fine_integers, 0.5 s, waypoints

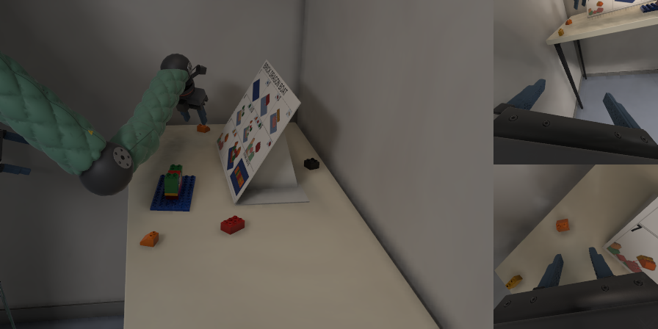R 820 150 856, 40 33 -86, 63 -78 0, 50. L 328 242 771, 93 0 -37, -17 -88 -43, 110. Base. Camera 189 -1499 1471, 41 82 -40, 90 -43 3
82045,14999,85601,-26986,-9575,-7485,4980,32763,24229,77095,-23278,5792,-15777,11000,0,0,0

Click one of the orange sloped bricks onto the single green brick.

85292,20905,84821,-27372,-8683,-7782,4980,32754,24302,77065,-23284,5791,-15792,11000,-2,-1,2
